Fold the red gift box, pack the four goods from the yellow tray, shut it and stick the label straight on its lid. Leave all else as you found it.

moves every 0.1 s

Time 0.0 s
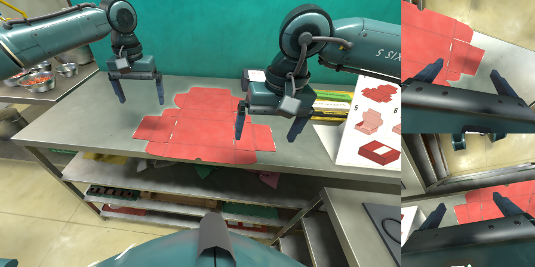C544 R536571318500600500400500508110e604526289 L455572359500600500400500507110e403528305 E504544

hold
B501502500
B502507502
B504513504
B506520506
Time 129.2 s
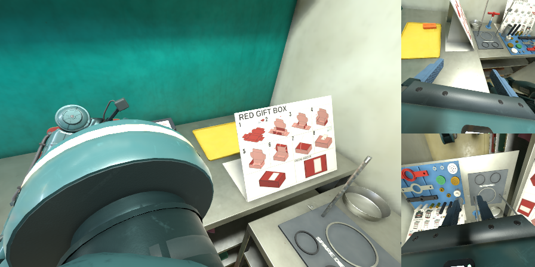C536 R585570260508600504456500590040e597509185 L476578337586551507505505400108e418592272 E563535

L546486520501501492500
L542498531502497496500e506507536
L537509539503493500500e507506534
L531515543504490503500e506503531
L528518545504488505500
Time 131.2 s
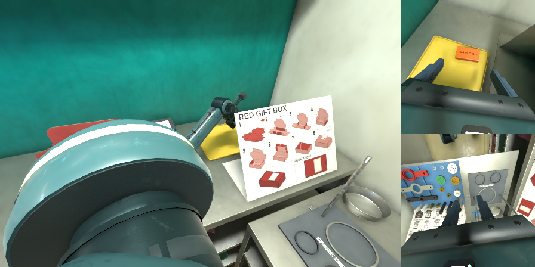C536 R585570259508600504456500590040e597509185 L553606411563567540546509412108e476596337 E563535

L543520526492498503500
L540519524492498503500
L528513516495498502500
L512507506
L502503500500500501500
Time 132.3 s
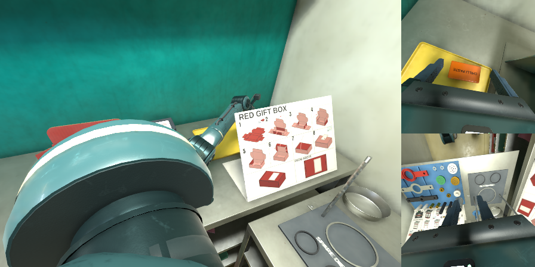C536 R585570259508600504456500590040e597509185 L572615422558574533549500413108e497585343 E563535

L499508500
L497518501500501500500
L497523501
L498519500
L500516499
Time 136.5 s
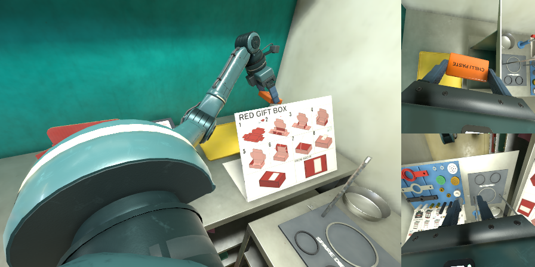C536 R585570259508600504456500590040e597509185 L566566400554584507519496402089e498567352 E563535

Le489495505
Le482490508
Le479488508
Le479485508
L500499500e480484507
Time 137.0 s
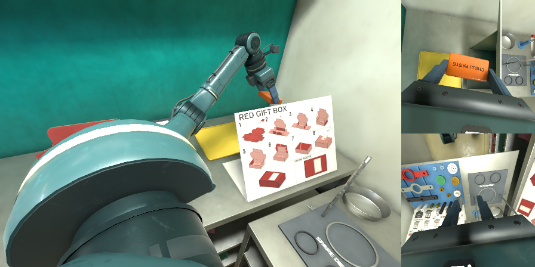C536 R585570260508600504456500590040e597509185 L566566400554584508519497402089e489562355 E563535

Le482484506
Le484484505
Le485484504
Le485483503
Le488482503
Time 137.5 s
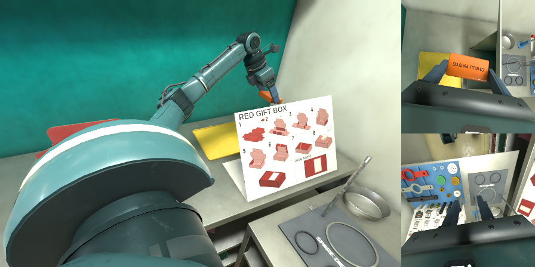C536 R585570259508600504456500590040e597509185 L566566400554584508519497402089e481553358 E563535

Le490484502
Le490485501
Le491485501
Le493486501
Le494487501
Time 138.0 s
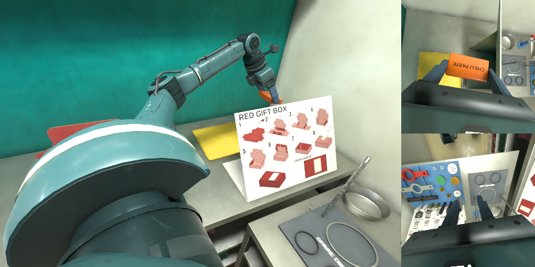C536 R585570259508600504456500590040e598509185 L566566400554584507519496402089e476545359 E563535

Re500500500 Le495486500
Le495486499
Le496487499
L500499500e496487499
Le497488499
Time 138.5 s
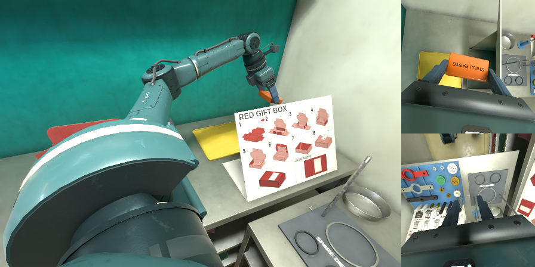C536 R585570260508600504456500590040e597509185 L566566400554584507519496402089e474538358 E563535

hold
hold
hold
B500500502
B499500508
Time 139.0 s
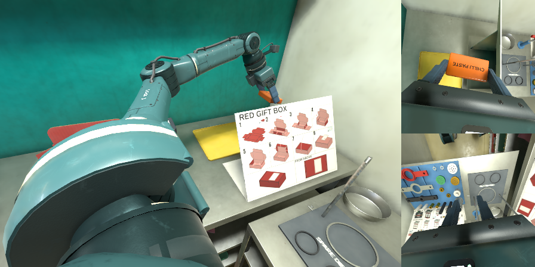C536 R585570260508600504456500590040e597509185 L566566400554584507519496402089e473536358 E563535

B498501519
B497502531
B495503543
L499500501 B494503553
B493503561
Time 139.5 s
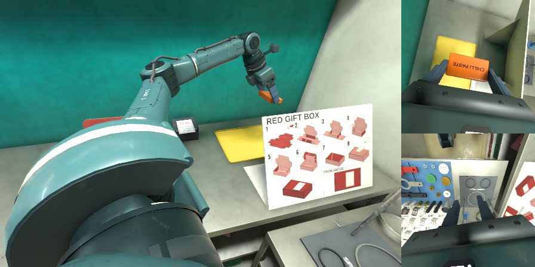C536 R585570259508600504456500590040e597509183 L565566400554584507519496402089e477536359 E563535

B493504568
B492504574
B492504578
B491504579
B491504579
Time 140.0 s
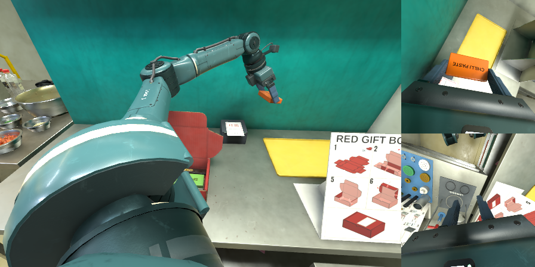C536 R585570259508600504456500590040e597509182 L565566400554584507519496402089e477536359 E563535

B492504576
B493504573
B493504566
B493503558
B495503549
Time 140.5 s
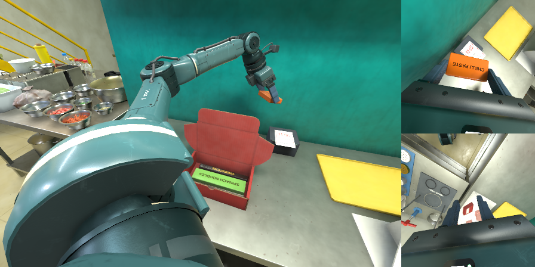C536 R585570259508600504456500590040e597509183 L566566400554584507519496402089e476536359 E563535

B496502540
B497502528
B498501516
B500500507
B500501509
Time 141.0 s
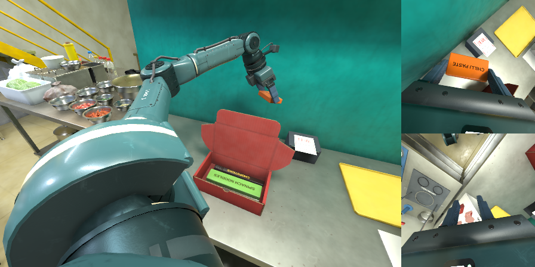C536 R585570260508600504456500590040e597509185 L566566400554584507519496402089e473536358 E563535

B499502520
B498504534
B498505546
B498507555
B498507563
